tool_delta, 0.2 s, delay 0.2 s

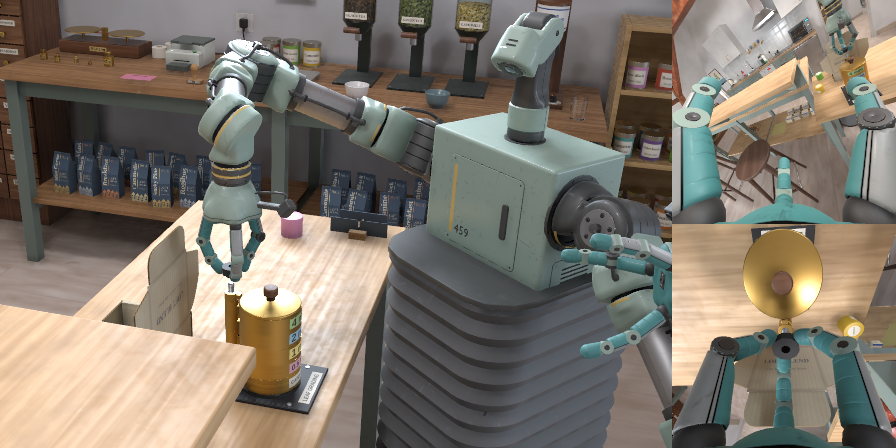R -141 593 1161, 1 100 1, -72 1 -69, 25, tips 0 -18 146, 18 11 146, -19 11 147. L 325 456 884, -100 7 3, 3 4 100, 142, tips 0 82 147, 71 -41 147, -71 -41 147. Base. Camera 801, 2 40 92, 100 -4 0

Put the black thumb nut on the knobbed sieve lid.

R500501504499500500486t500507497i493495497m511494495 L500501500500500500500 B500500500
